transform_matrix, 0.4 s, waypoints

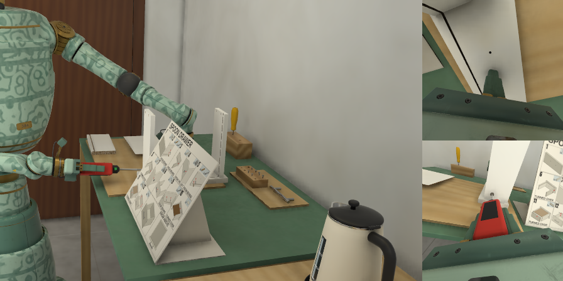R 372 122 62, 62 78 -13, 74 -52 43, 42. L 561 348 39, 0 0 -100, -38 92 0, 0. Base. Camera 1475 -1000 644, -49 83 -28, 85 53 7
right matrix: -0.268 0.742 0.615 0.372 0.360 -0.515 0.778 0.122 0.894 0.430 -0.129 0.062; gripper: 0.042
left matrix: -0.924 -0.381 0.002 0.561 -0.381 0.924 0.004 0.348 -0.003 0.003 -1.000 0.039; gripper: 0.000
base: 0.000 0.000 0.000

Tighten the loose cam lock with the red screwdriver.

right matrix: -0.260 0.740 0.620 0.382 0.364 -0.520 0.773 0.133 0.894 0.427 -0.135 0.062; gripper: 0.032
left matrix: -0.924 -0.381 -0.011 0.555 -0.381 0.924 0.001 0.346 0.010 0.006 -1.000 0.021
